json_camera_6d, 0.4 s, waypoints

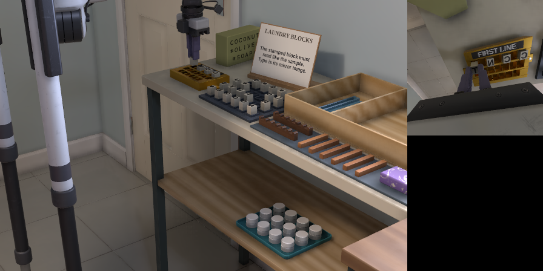R -30 -248 2076, 2 91 41, 57 33 -76, 15. Base. Camera 690, -2 -91 -41
{"arm": {"position": [-0.030, -0.248, 2.076], "rotation": [0.823, -0.253, 0.509, 0.568, 0.327, -0.755], "gripper": 0.015}, "base": [0.000, 0.000, 0.000]}

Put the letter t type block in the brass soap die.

{"arm": {"position": [-0.030, -0.230, 2.084], "rotation": [0.821, -0.252, 0.512, 0.570, 0.322, -0.756], "gripper": 0.025}, "base": [0.000, 0.000, 0.000]}
